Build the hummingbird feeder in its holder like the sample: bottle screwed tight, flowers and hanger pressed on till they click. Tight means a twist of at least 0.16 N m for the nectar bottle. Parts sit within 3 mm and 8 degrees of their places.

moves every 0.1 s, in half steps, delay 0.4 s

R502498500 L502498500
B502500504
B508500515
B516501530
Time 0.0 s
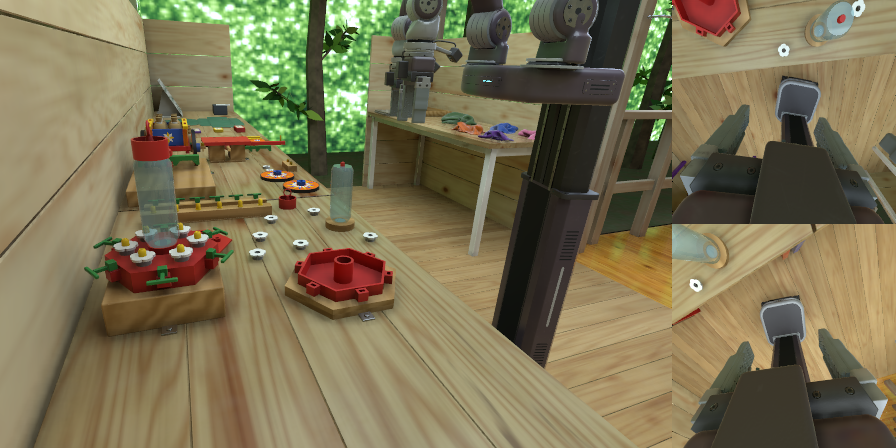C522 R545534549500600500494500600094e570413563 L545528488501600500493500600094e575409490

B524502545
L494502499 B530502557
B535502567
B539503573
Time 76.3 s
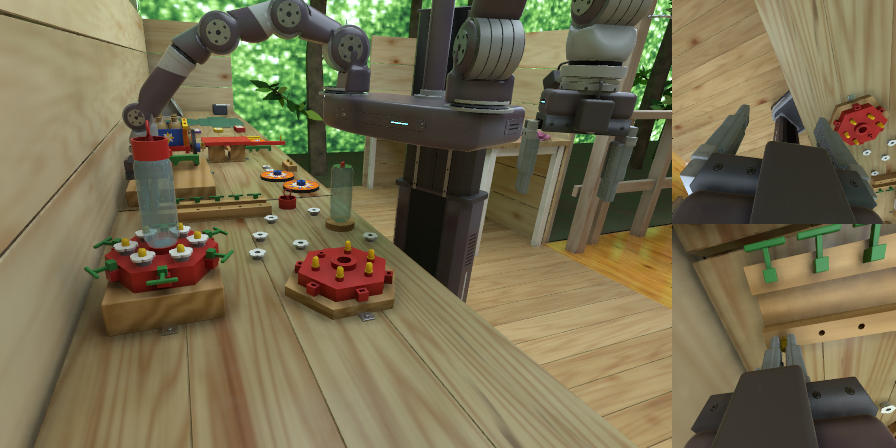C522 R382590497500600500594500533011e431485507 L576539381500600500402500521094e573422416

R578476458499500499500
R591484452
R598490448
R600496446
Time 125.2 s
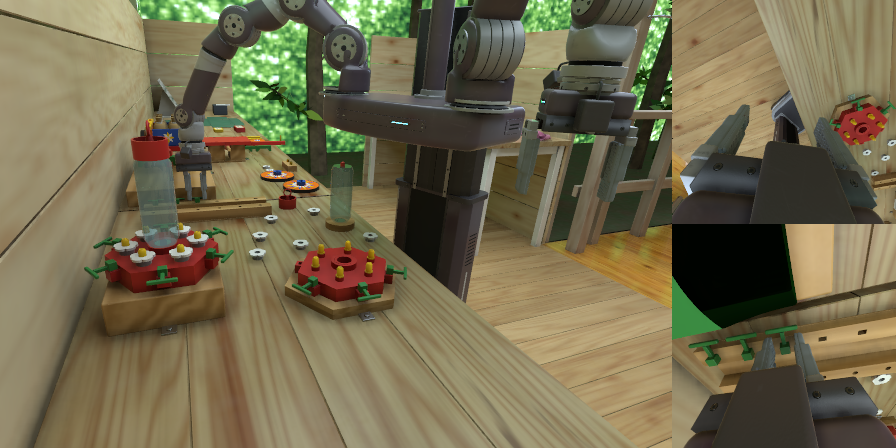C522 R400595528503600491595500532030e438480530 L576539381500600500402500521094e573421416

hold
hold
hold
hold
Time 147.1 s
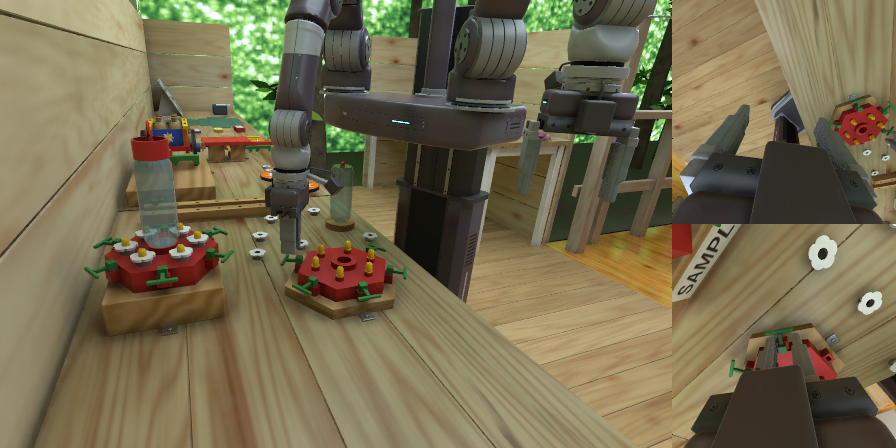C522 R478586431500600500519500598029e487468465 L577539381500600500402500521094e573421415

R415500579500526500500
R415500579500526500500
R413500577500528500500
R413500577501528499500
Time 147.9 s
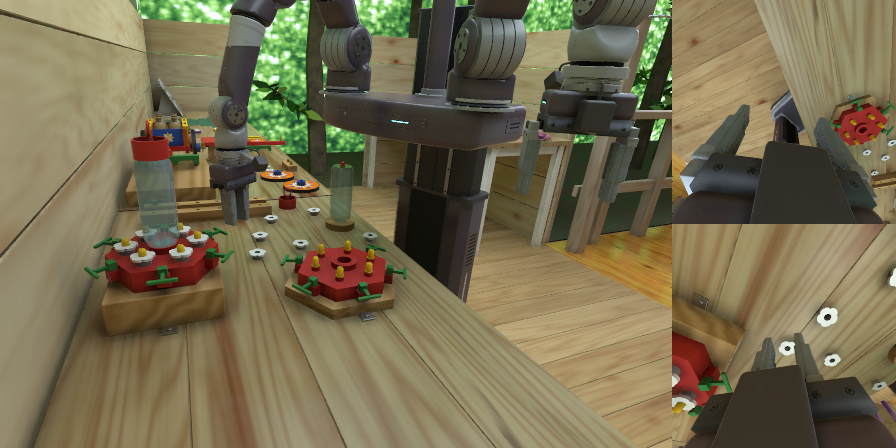C522 R444584460503600498549501587030e464463483 L577539381500600500402500521094e573421415

R413498577500530500500
R412500576500528500500
R412500576500528500500
R412500578499528501500
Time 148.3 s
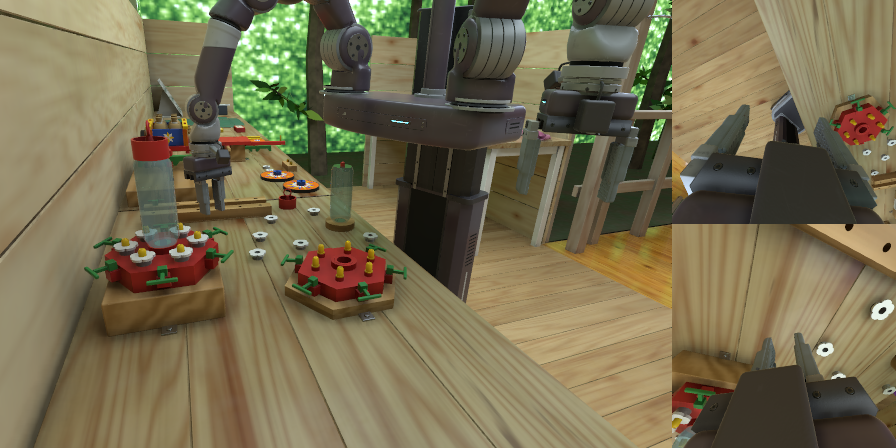C522 R426584476504600497566500575030e453465494 L576539381500600500402500521094e573421415

R412500578499528501500
R413500577500526500500
R413502574500524500500
R413504574501522501500
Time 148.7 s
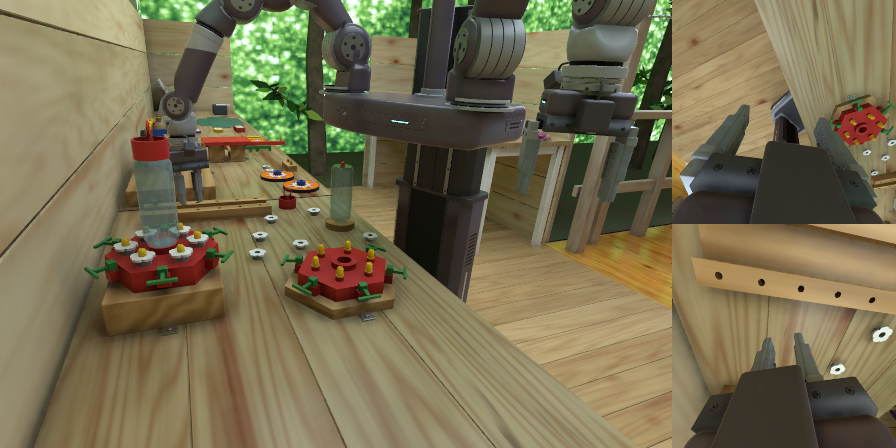C522 R408584491504600495580499560030e443469505 L576539381500600500402500521094e573421415

R418512570501518501500
R430520562500516503500
R449526545499512501500
R472528525e482540513
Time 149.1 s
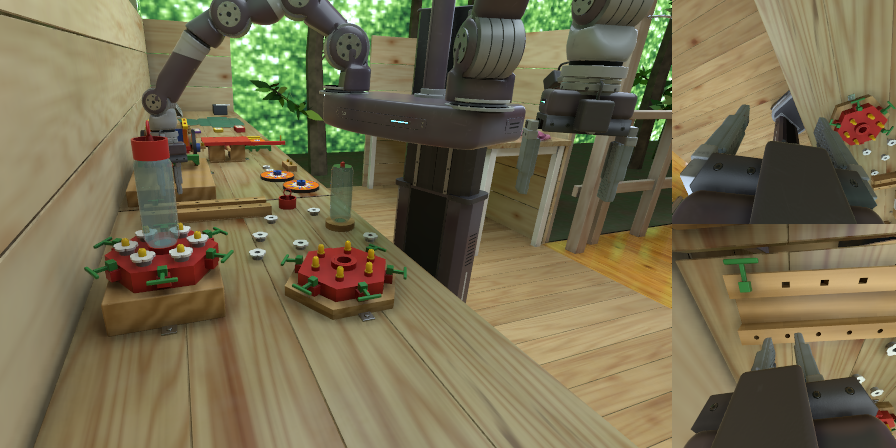C522 R390584506504600493590499544030e435477516 L576539381500600500402500521094e573421415

R490522509501502501500
hold
R500500500
hold
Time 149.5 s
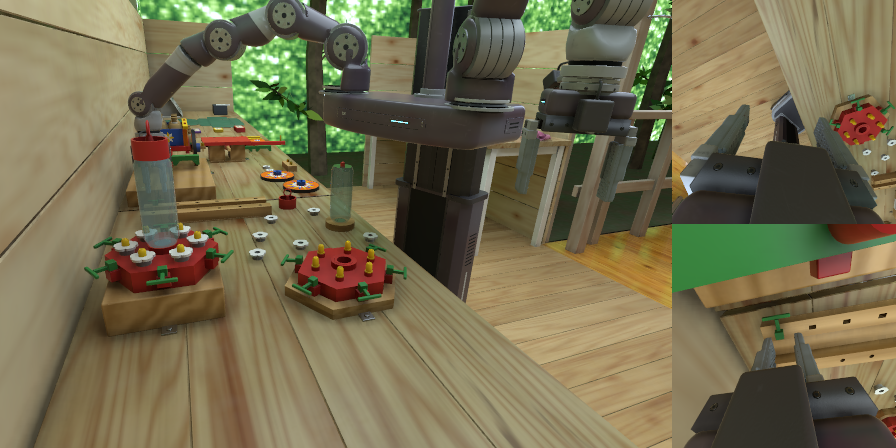C522 R375588519504600492594499533030e430490523 L576539381500600500402500521094e573421415

hold
hold
hold
R504498499
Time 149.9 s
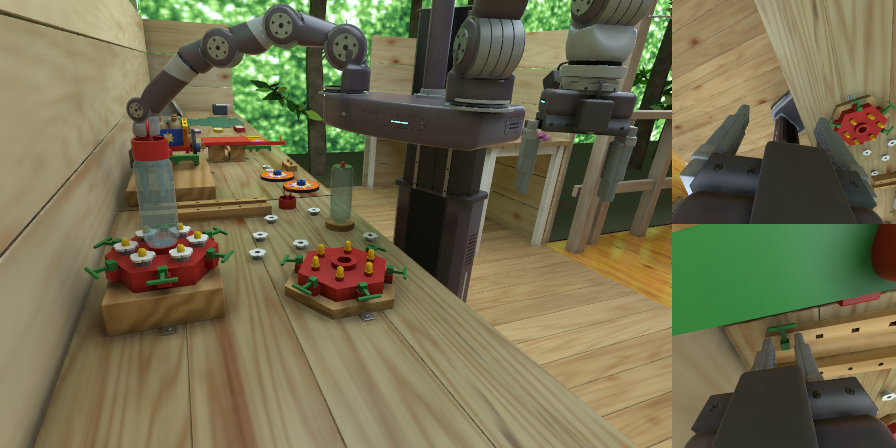C522 R374591520503600492595500533030e428493524 L576539381500600500402500521094e573421415

hold
hold
hold
hold
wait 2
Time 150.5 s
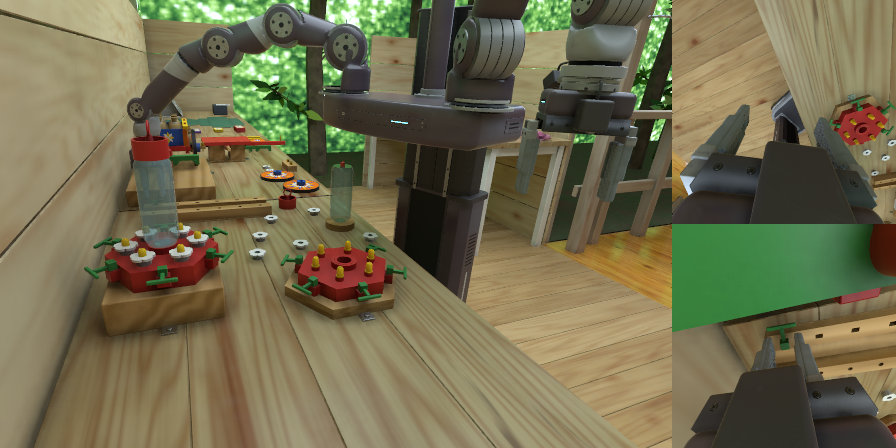C522 R374591520503600492595500533030e428493524 L576539381500600500402500521094e573421415

R500508497
R500516494501500501500
R502520496
R501516499
R503512500
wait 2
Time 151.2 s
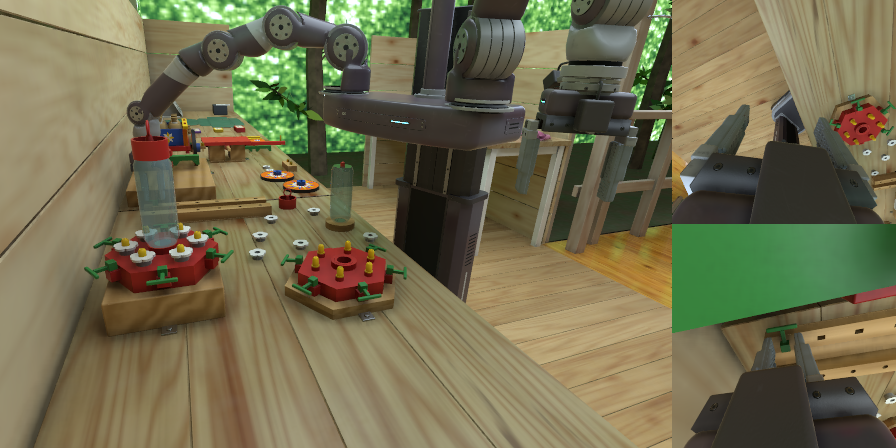C522 R374593519502600493595500532030e428494523 L576539381500600500402500521094e573421415

R503496500500500500470
hold
hold
hold
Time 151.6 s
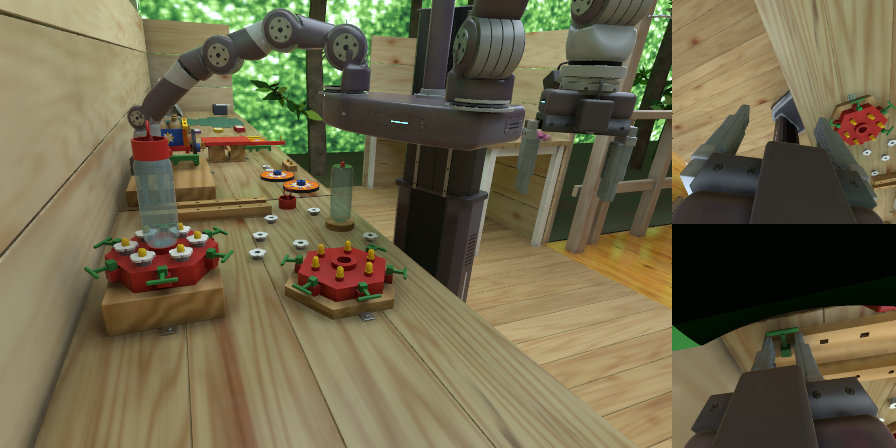C522 R374595519502600493595500532030e428497523 L576539381500600500402500521094e573421415

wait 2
R501490501
R501482501
R501470501
R504458499
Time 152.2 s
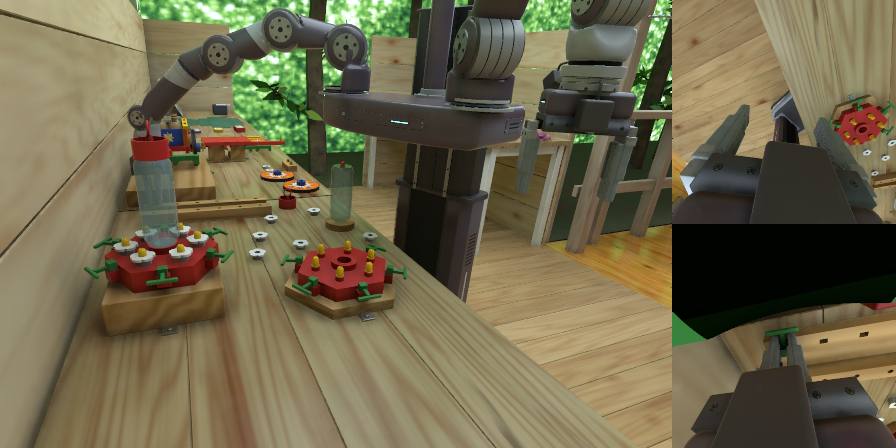C522 R374595519503600493595500532013e428497523 L576539381500600500402500521094e573421415

R510438494
R523424487
R545426476
R566438463501500499500
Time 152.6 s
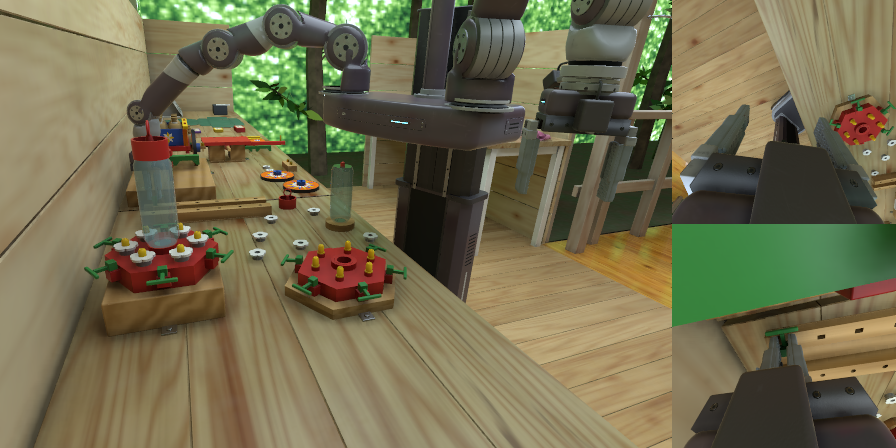C522 R374591519502600493595500532013e428494523 L576539381500600500402500521094e573421415

R584456453
R592472447501498499500
R595486445
R598492442
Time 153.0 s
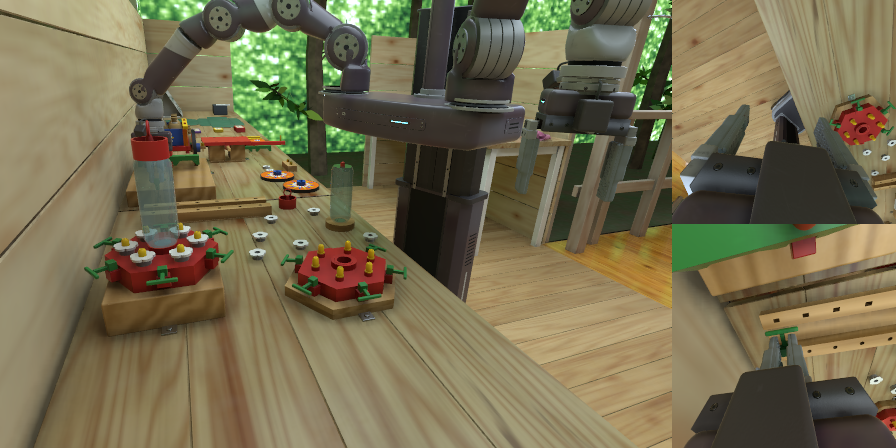C522 R380577515502600493595501532013e431477522 L576539381500600500402500521094e573421415

R600498444501500499500
R600500444
R598498445
R597498446500500500500
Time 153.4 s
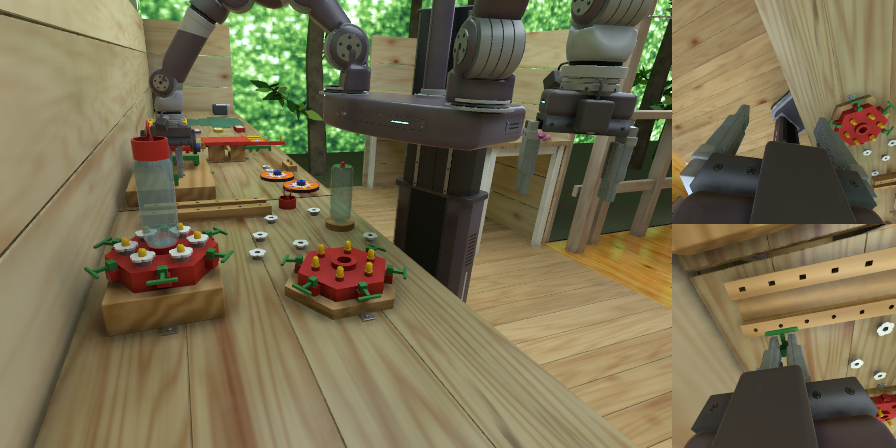C522 R398572505501600495594501533013e439462515 L576539381500600500402500521094e573421415

R598500445
R598500445501498499500
R597498446
R597498443
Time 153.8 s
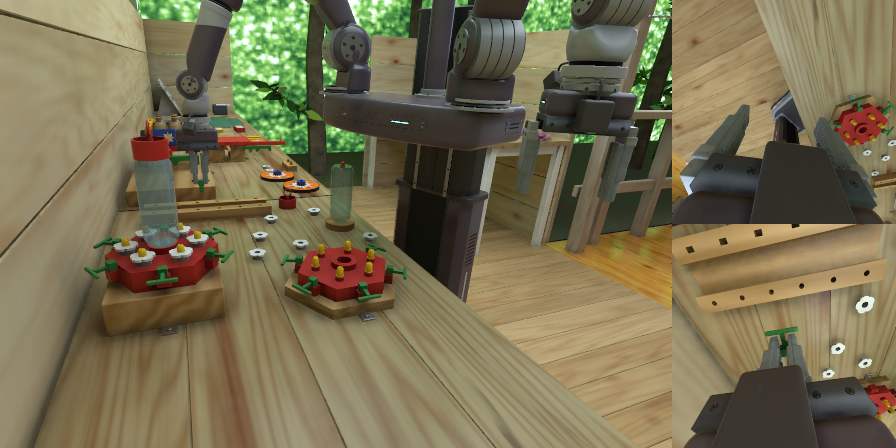C522 R418572493501600496594500533013e448454506 L576539381500600500402500521094e573421415

R597500443500500500500
R595500445
R595498445501500499500
R597498443
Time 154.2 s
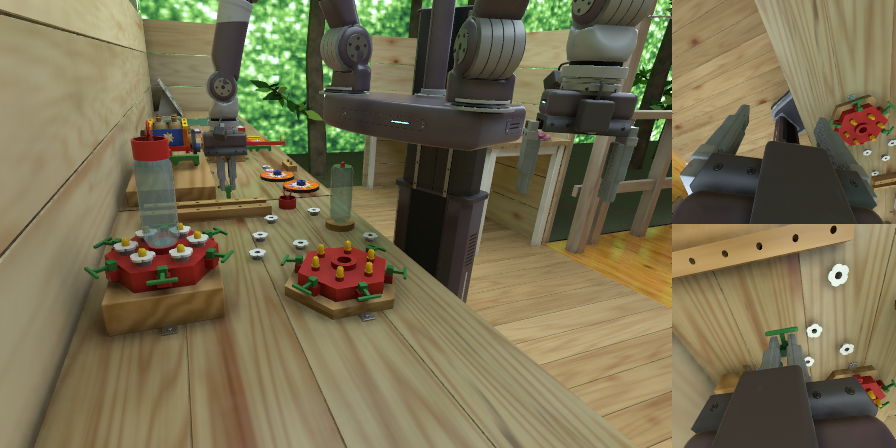C522 R438572481501600497594500534013e457450497 L577539381500600500402500521094e573421415

R595498445501498499500e565496450
R597498443
R595500445
R595504445
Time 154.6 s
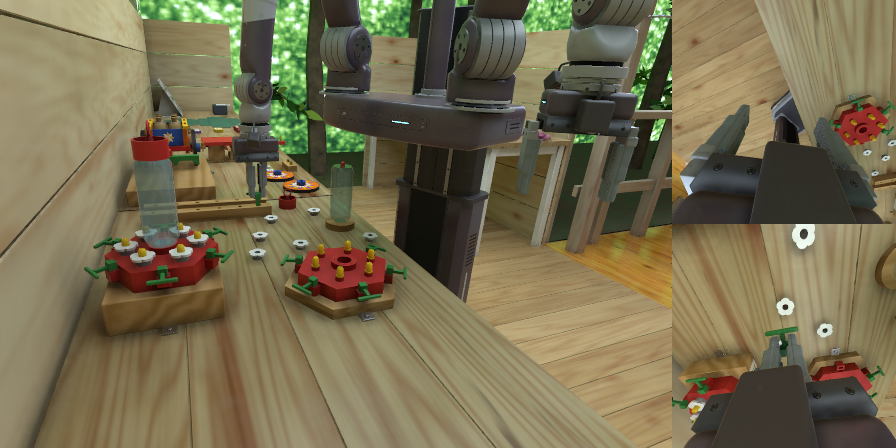C522 R458572470500600499594500534013e468448485 L577539381500600500402500521094e573421415

R593512445500500500500
R590522447
R575536455
R556546469
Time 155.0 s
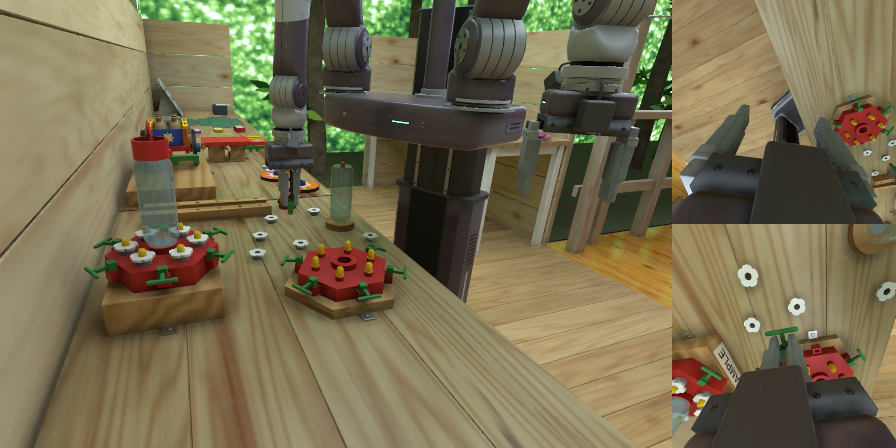C522 R478573458500600499594500535013e482447474 L577539381500600500402500521094e573421415

R531546483499500499500
R513536494
R504520499
R501506501
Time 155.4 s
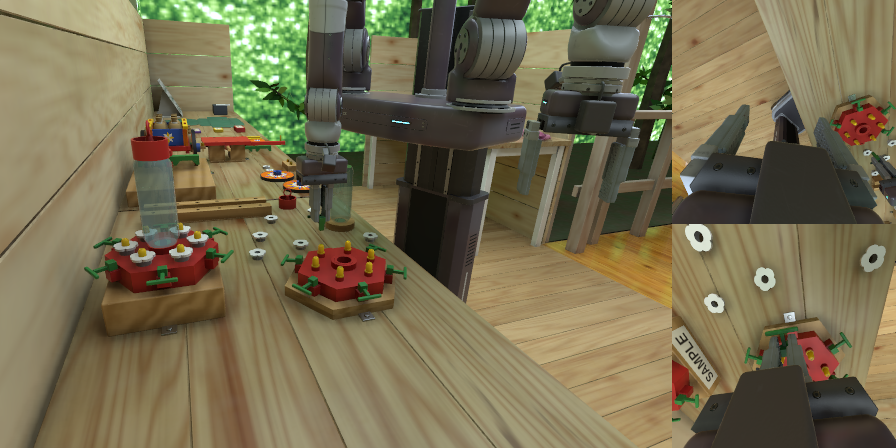C522 R495578448499600500594500535013e495452465 L577539381500600500402500521094e573421415

hold
hold
hold
hold
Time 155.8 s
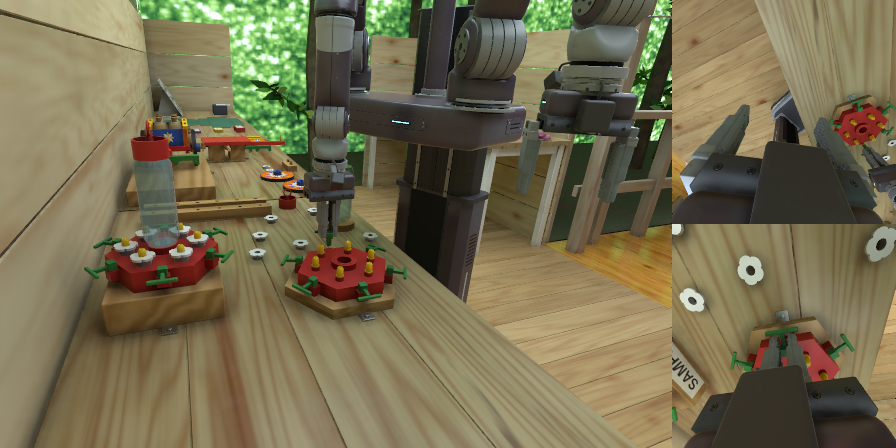C522 R497585447500600500594500535013e498459461 L577539381500600500402500521094e573421415

R497500503
hold
hold
hold
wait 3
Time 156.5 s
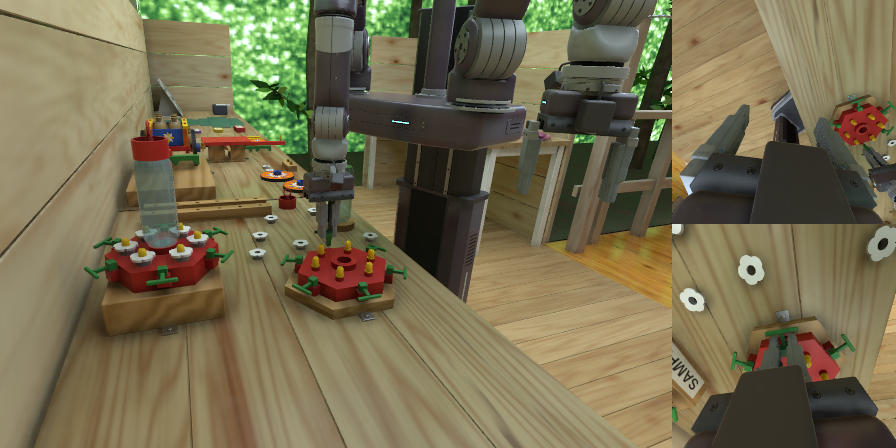C522 R497585447500600500594500535013e498459460 L577539381500600500402500521094e573421415

R501502504
R502504506500498500500
R501506504
R500508503
R500514503
R500516503
R500510503
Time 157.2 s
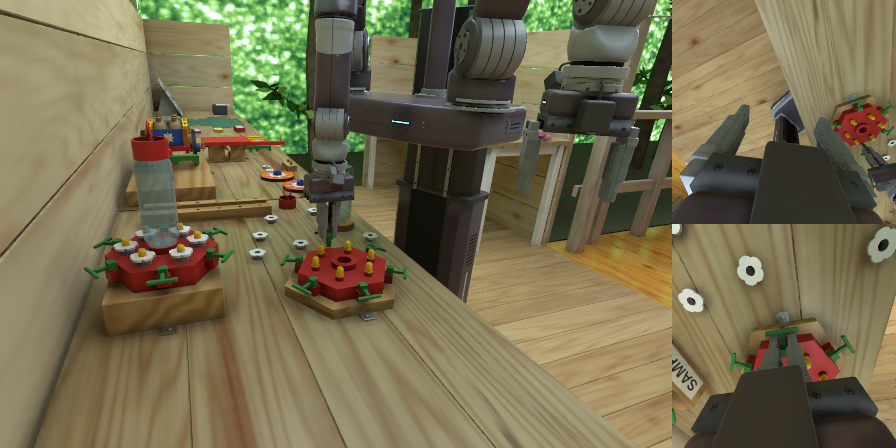C522 R497586447500600500594500535013e498460460 L577539381500600500402500521094e573421415

hold
hold
hold
R501512501e501514504 Le501500499
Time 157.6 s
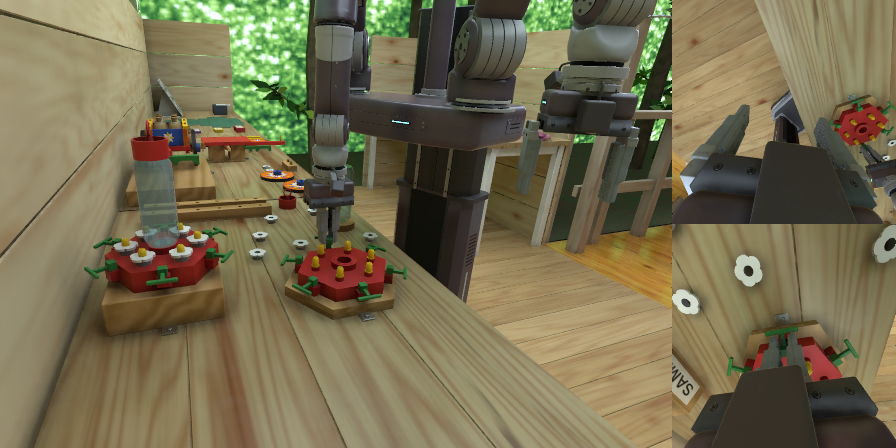C522 R497589447500600500593500536013e498462459 L577539381500600500402500521094e573421415

R501522501e501524499
R500516503e500518497
Re500506500
hold
hold
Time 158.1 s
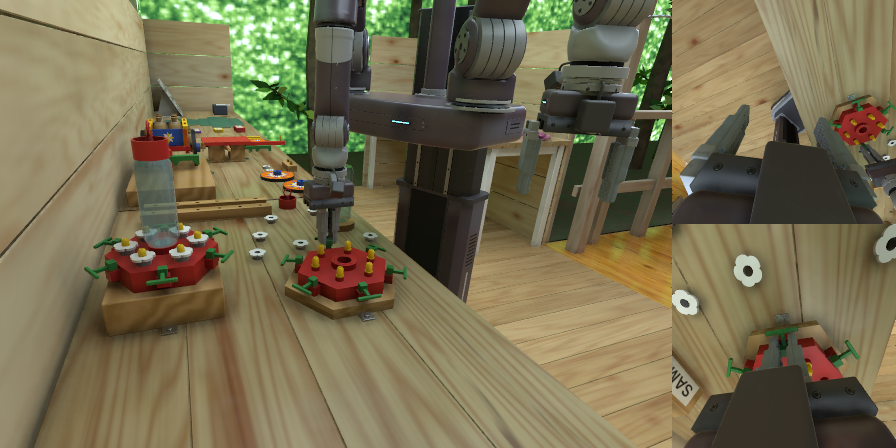C522 R497590447500600500593500536013e498464459 L577539381500600500402500521094e573421415

R499502501500500500511
hold
hold
hold
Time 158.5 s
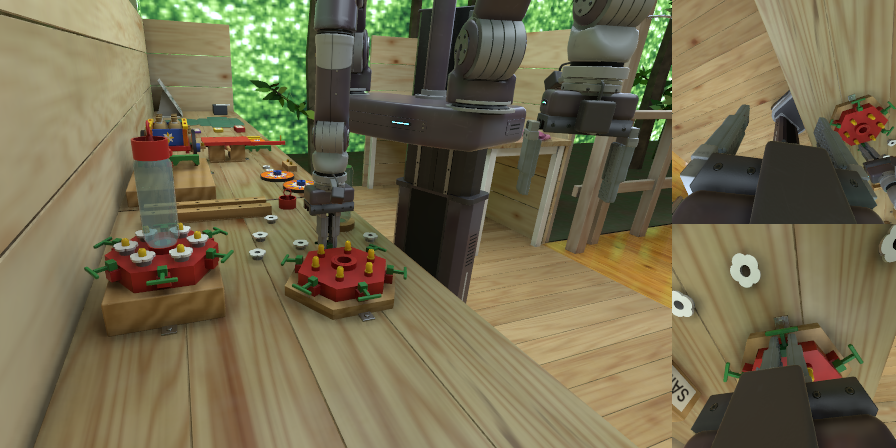C522 R497591447500600500593500536013e498466459 L577539381500600500402500521094e573421415

R500496503
R500486503
R498476504
R487468503500496500500
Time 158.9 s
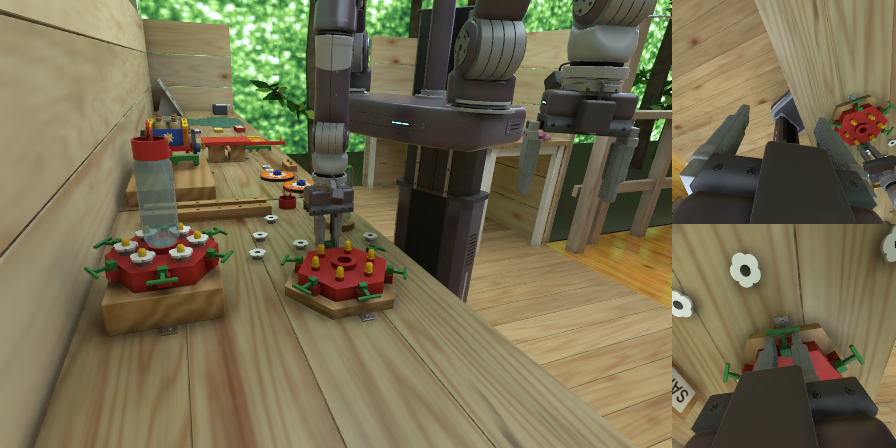C522 R497592447500600500593500536024e498466459 L577539381500600500402500521094e573421415

R471468507500488500532
R444474509500476500500
R420482512500462500500
R404490513500452500500
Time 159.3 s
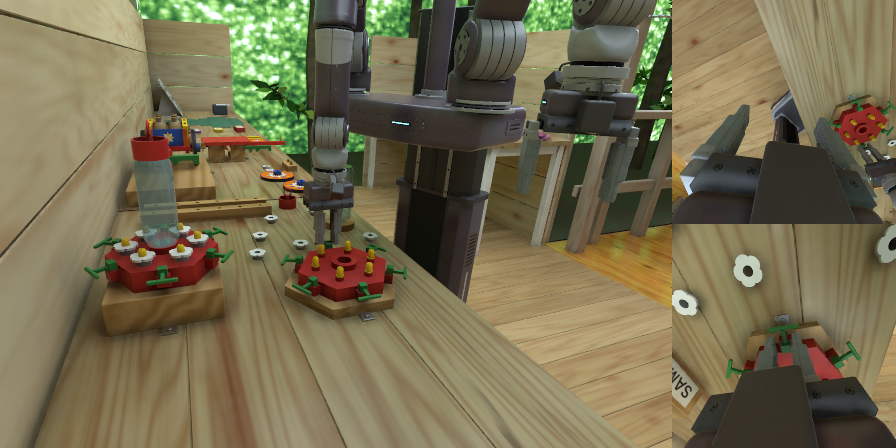C522 R497589447500600500593500536024e498464460 L577539381500600500402500521094e573421415

R396498515500444500500e425504524 Le501500499
R397510517500442500500e426516525 Le503500497
R401522515500444500500
R423536512501454501500
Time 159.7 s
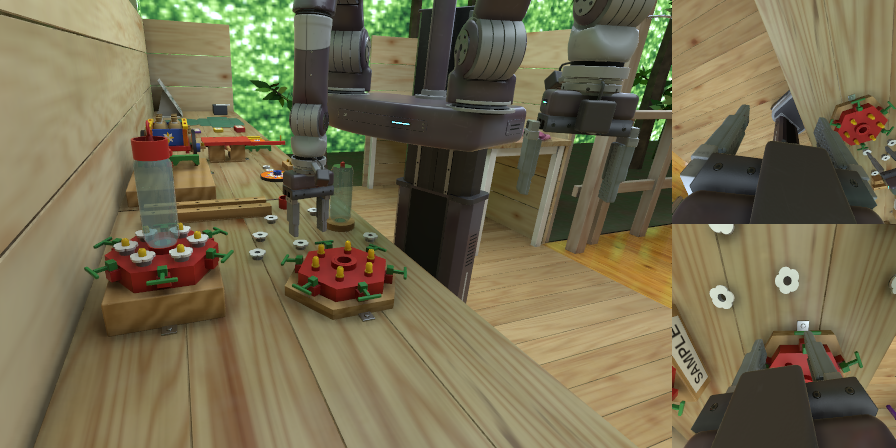C522 R484584449500600500584500554056e490459463 L577539381500600500402500521094e573421415

R447546510500466503500
R471544507500480503500
R488536505
R497518503499498501500
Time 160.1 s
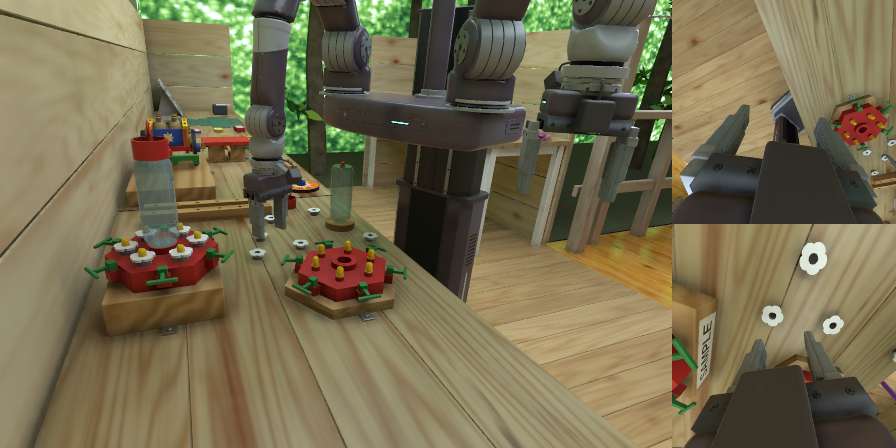C522 R464587451501600500556499583056e474462468 L577539381500600500402500521094e573421415

hold
hold
R500500503500500500500
hold
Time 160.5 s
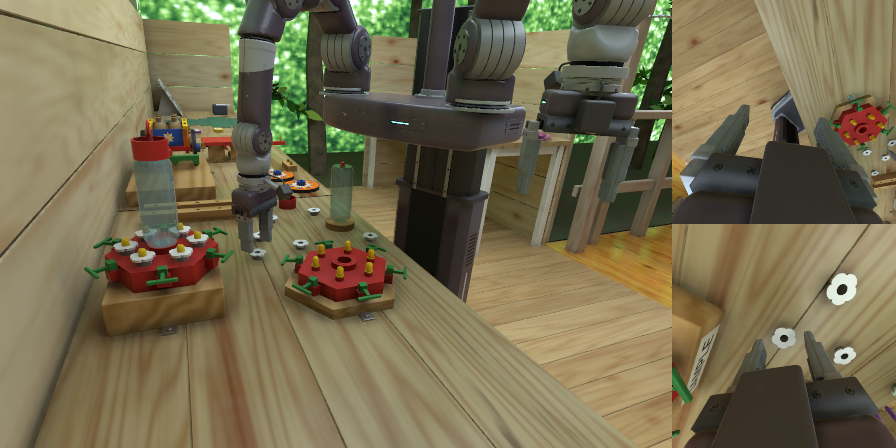C522 R458595452500600500546500589056e468470467 L577539381500600500402500521094e573421415

hold
R501498501
hold
hold
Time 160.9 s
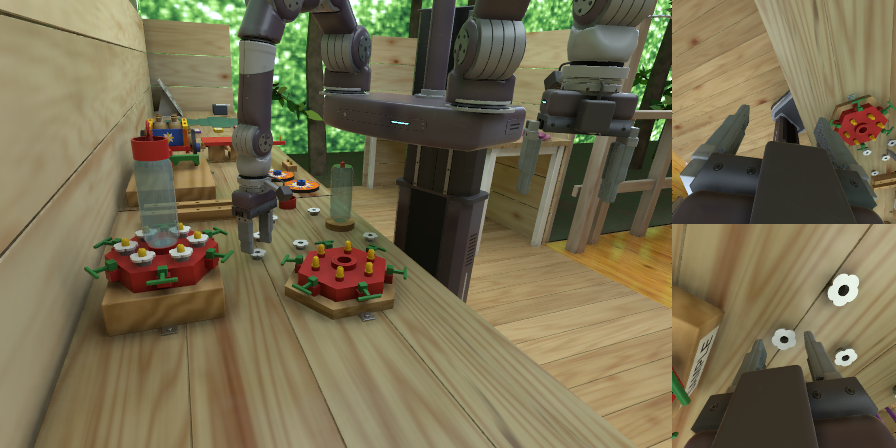C522 R458596452500600500546500589056e468471467 L577539381500600500402500521094e573421415

hold
R500510503500502500500
R500522503500506500500
R501526501
R503522503
R500512503
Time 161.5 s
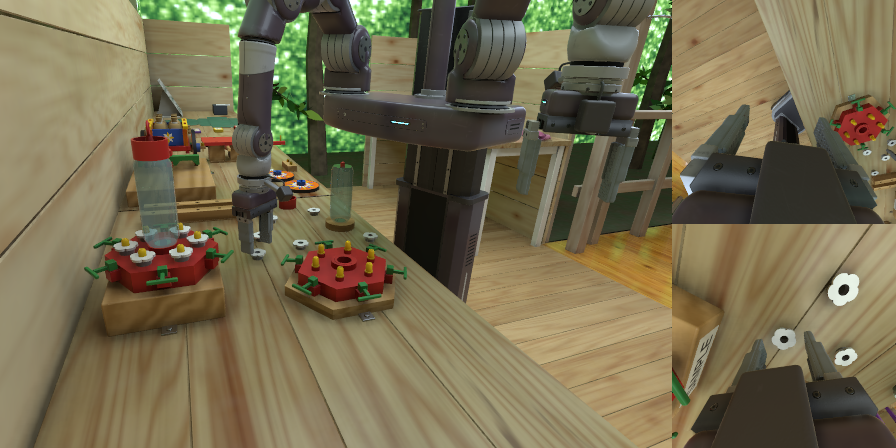C522 R458596452500600500546500589056e468471467 L577539381500600500402500521094e573421415

hold
hold
R501498501500500500460
R501498501500500500460
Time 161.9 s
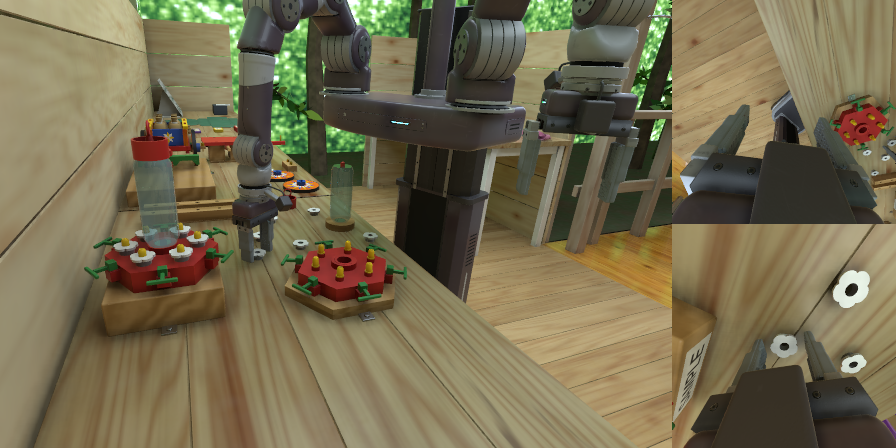C522 R458601452500600500548500588056e467476466 L577539381500600500402500521094e573421415

R500498503500500500460
R500500503500500500490
R500500503500500500490
R501498501500500500490
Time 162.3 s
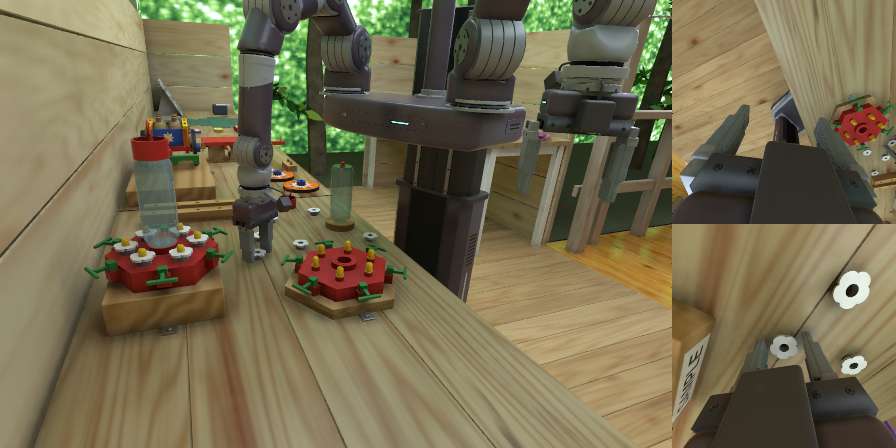C522 R458601452500600500548500588037e467476466 L577539381500600500402500521094e573421415

hold
hold
R500500503
hold
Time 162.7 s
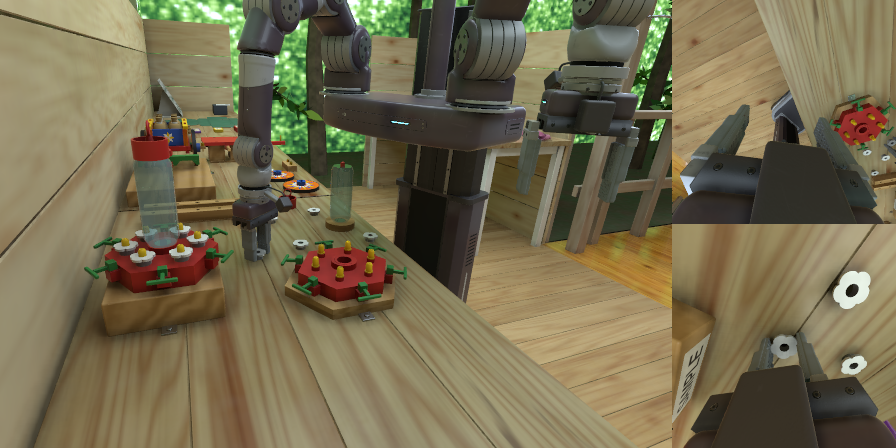C522 R458601452500600500548500588036e467476466 L577539381500600500402500521094e573421415

hold
R500482503
R501462501500498500500
R507436499500494500500
R516418494500492500500
R532410485500490500500
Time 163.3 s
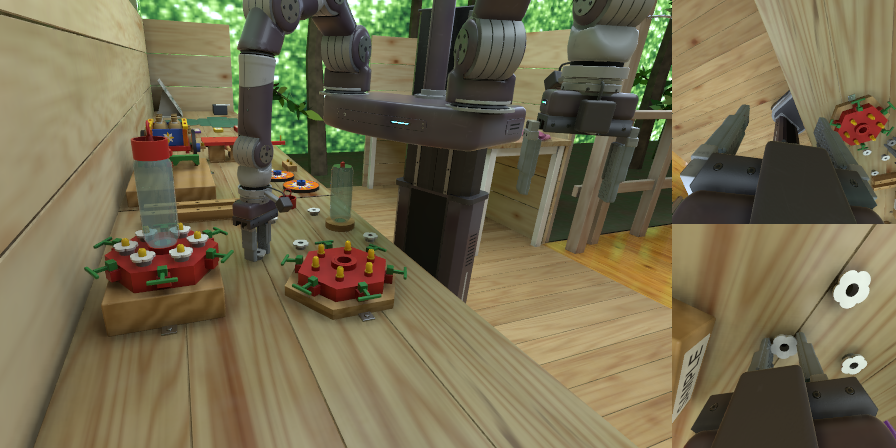C522 R458601452500600500548500588036e467476466 L577539381500600500402500521094e573421415

R551414476500486500500
R571438466501484499500
R588462457500484497500
R598484451500484497500
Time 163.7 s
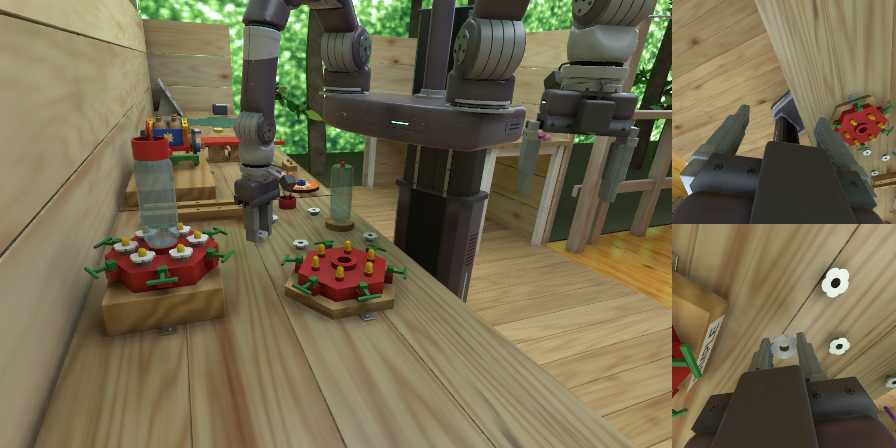C522 R461587451499600500544500590036e470465468 L577539381500600500402500521094e573421415

R599498449499486499500
R589512456499488499500
R571520466499492499500
R547526480
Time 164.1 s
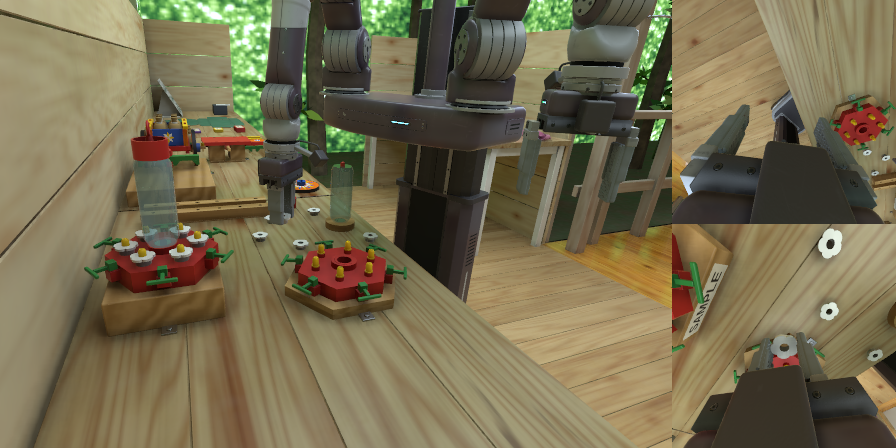C522 R476576443499600500534500594036e483454467 L577539381500600500402500521094e573421415

R522526491499498499500
R507518499
hold
hold
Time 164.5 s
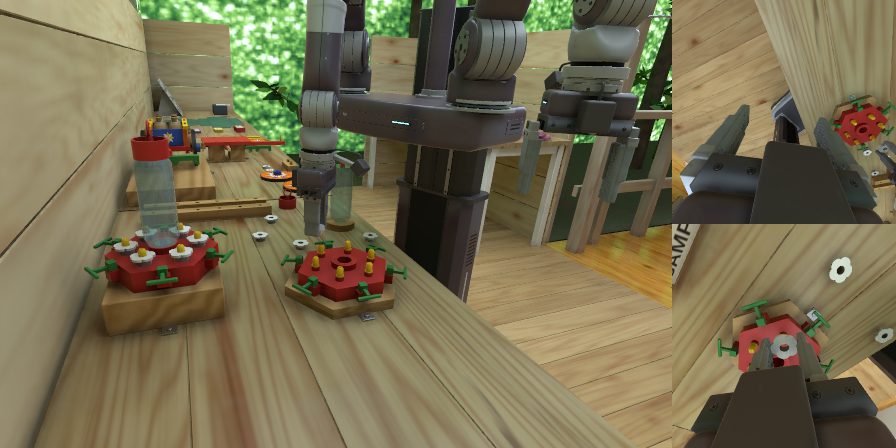C522 R493578434499600501527500596036e495456461 L577539381500600500402500521094e573421415

hold
hold
hold
hold
R501500499
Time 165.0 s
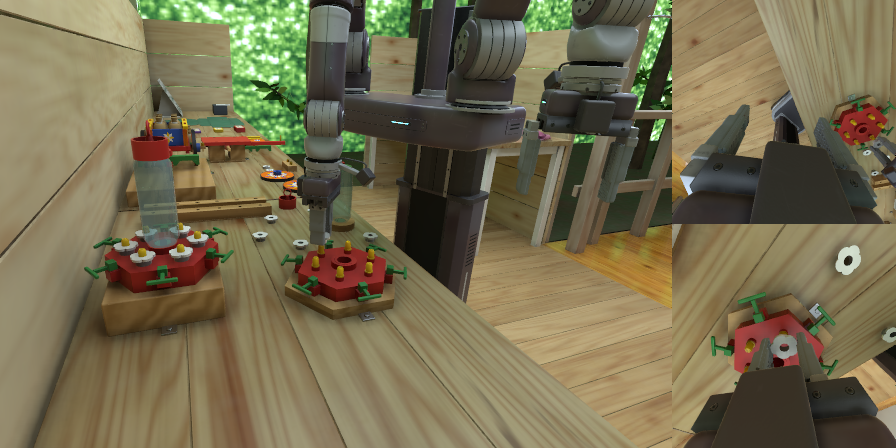C522 R494582434500600500527500596036e497460459 L577539381500600500402500521094e573421415

R503504497
R503506500
R501508501
R500516503
R500524503
R500526503
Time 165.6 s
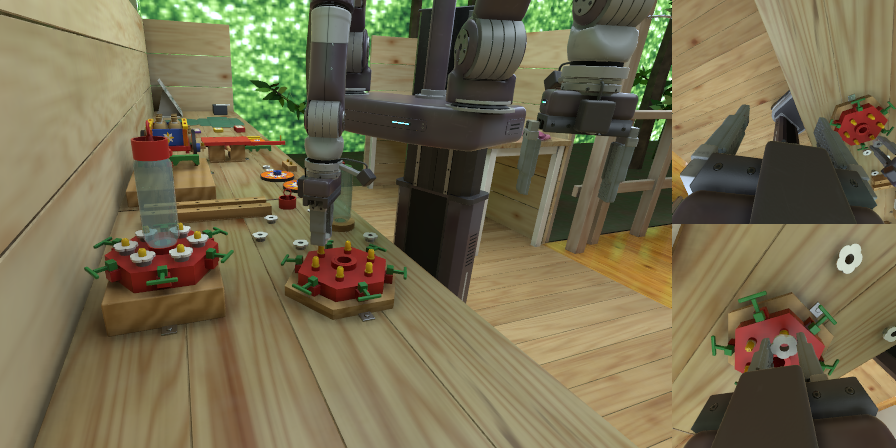C522 R495582433500600500527500596036e497460459 L577539381500600500402500521094e573421415

R500522503
R500518503
R500516503
R500516503
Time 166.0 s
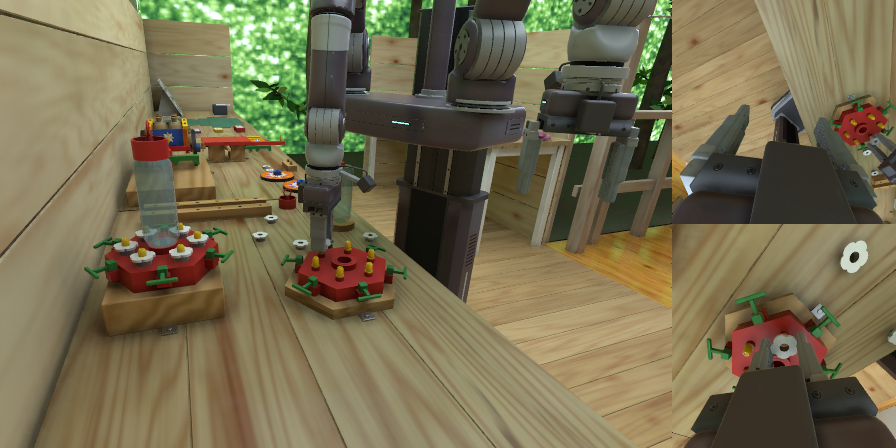C522 R495586433500600500527500596036e497463458 L577539381500600500402500521094e573421415

R501518501
hold
hold
R500518503
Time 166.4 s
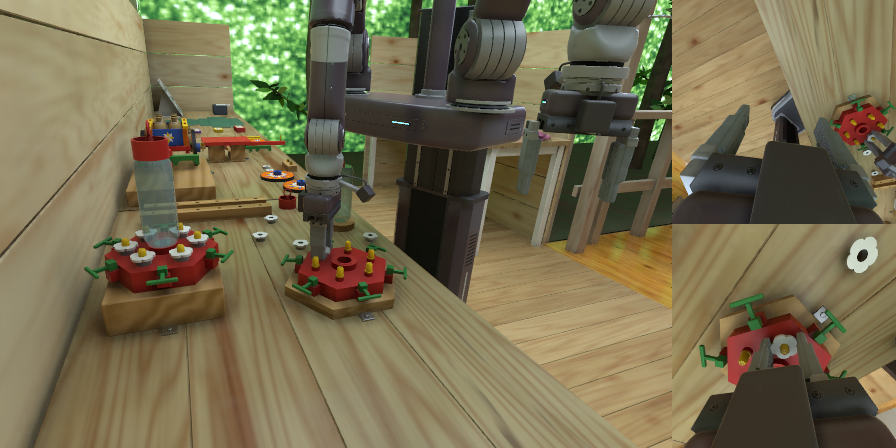C522 R495590433500600500527500596036e497467456 L577539381500600500402500521094e573421415

hold
hold
R500510503
R500502503
